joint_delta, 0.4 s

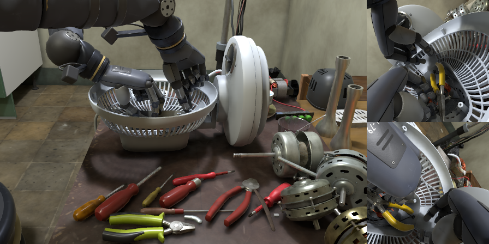R joints 87 4 -96 48 92 -52 -39, 695 28 97, 27 -26 -93, 24 95 -19, 7, tips 15 30 124, 15 61 126, 6 43 74, -10 40 66, -21 39 60. L joints 75 25 -100 100 -164 76 -84, 610 58 49, 32 3 -95, -94 -6 -32, 5, tips 15 -38 122, 24 -57 124, 6 -59 124, -10 -41 61, -21 -41 55. Torso joints 349. Camera 666 -646 396, 3 89 -45, 100 -2 2

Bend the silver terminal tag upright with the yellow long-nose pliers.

R489493506475507500479493t500507500i501491500m499500500r500500501l501500500 L494498497491500493501498t501499501i500499500m500503500r500500500l500501500
